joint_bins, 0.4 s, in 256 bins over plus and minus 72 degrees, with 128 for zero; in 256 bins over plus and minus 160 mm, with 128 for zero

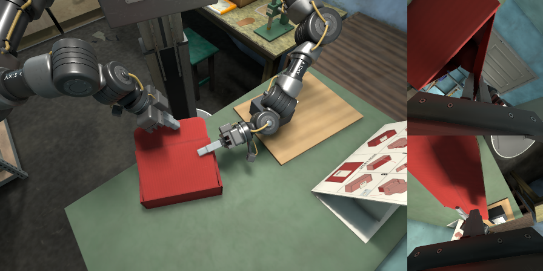R joints 69 35 -73 121 -71 -15 88, 450 -83 213, 11 50 -86, -98 18 -2, 0. L joints 56 26 -99 78 4 31 -5, 518 -31 134, 4 -99 -14, 52 -10 85, 8. Torso joints 838. Base. Camera 832 -103 727, -52 14 -84, 34 94 -5

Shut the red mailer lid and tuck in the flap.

120 123 121 134 131 107 129 0 128 128 128 128 128 128 128 9 128 128 128 128
